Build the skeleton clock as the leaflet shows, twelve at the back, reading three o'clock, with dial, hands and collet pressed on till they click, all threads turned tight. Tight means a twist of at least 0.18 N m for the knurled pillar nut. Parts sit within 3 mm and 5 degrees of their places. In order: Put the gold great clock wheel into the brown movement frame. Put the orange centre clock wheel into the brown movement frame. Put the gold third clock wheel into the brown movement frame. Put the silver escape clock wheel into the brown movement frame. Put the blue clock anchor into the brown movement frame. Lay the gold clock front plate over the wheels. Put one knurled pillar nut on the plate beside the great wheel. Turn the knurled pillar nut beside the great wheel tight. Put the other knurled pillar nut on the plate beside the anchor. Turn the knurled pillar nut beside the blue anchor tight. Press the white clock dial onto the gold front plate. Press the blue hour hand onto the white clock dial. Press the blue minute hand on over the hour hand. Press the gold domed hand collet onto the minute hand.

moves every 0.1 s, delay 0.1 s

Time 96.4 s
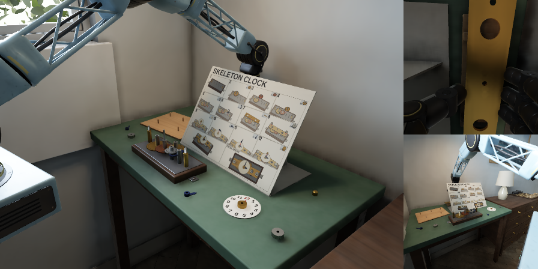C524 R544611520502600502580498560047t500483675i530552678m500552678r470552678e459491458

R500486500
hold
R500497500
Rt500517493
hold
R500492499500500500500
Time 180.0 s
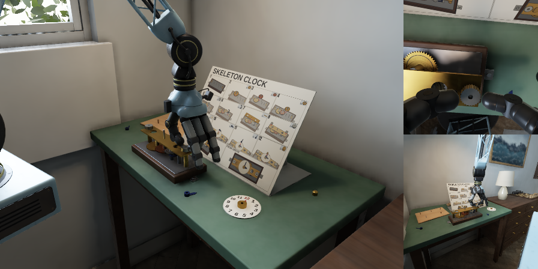C524 R489601455500600500577500436029t500473658i530605671m500525660r470605672e416445431

R500500501500452500500i500516489r500516489
R500499501500452500500i500513490r500512491
R500500500500452501500r500507494
R500500499500452501500i500505496
R500500500500451500500r500503497e509497489
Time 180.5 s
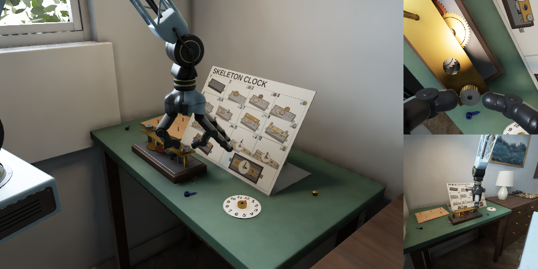C524 R489601456500600500598500522029t500472658i530624658m500525660r470621660e422443423

R500500500500451500500i500501499
R499500500500452500500r500505496
R500500500501452501500
R500499500500452501500r500502498
R500499500500458500500
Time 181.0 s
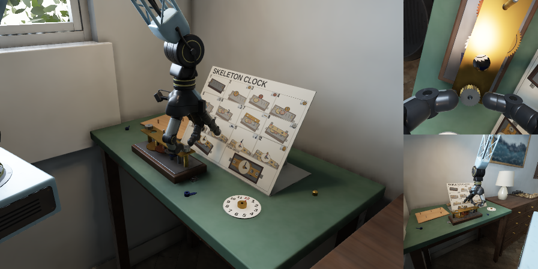C524 R489601456500600500541500591030t500472658i530624657m500525660r470625657e427442416

R499500500500476500500
hold
hold
hold
R500500500500500500500t500503500m500497500
